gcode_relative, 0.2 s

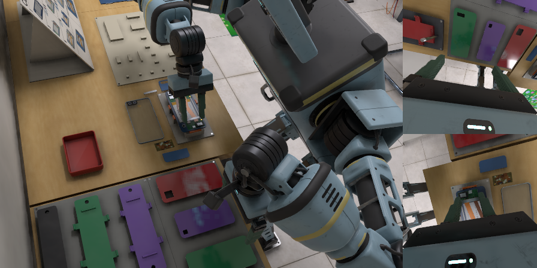R 355 -18 56, 0 41 -91, 100 1 1, 40. L 391 327 152, 0 0 -100, 0 -100 0, 110. Base. Camera 654 612 867, -29 -55 -79, -93 35 9

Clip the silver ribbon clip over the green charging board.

T1 G91 G1 X0.0 Y1.0 Z-7.0 A0.0 B0.0 C0.0 S34.7
